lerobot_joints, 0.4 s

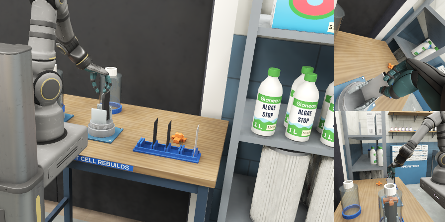R joints 25 5 37 131 -60 53 119, 411 -42 190, 4 -8 -100, 43 -90 9, 13, tips 13 25 105, 18 52 105, 3 51 104. Torso joints 583. Base. Camera -861 -577 657, 91 19 -37, 24 -97 8
{"j1.pos": 24.7, "j2.pos": 4.7, "j3.pos": 37.4, "j4.pos": 131.4, "j5.pos": -60.3, "j6.pos": 52.5, "j7.pos": 118.8, "grip.pos": 16, "thumb_x.pos": 12.6, "thumb_y.pos": 25.5, "thumb_z.pos": 104.9, "index_x.pos": 18.2, "index_y.pos": 51.6, "index_z.pos": 105.3, "middle_x.pos": 3.5, "middle_y.pos": 51.0, "middle_z.pos": 104.1, "t1.pos": 583.4, "forward.pos": 0.0, "left.pos": 0.0, "turn_left.pos": 0.0}

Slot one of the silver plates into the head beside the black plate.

{"j1.pos": 28.3, "j2.pos": -1.4, "j3.pos": 34.1, "j4.pos": 131.2, "j5.pos": -53.3, "j6.pos": 50.9, "j7.pos": 109.3, "grip.pos": 22, "thumb_x.pos": 12.7, "thumb_y.pos": 25.6, "thumb_z.pos": 104.9, "index_x.pos": 17.2, "index_y.pos": 53.4, "index_z.pos": 105.0, "middle_x.pos": 3.4, "middle_y.pos": 55.5, "middle_z.pos": 106.9, "t1.pos": 583.1, "forward.pos": -0.1, "left.pos": 0.0, "turn_left.pos": 0.0}
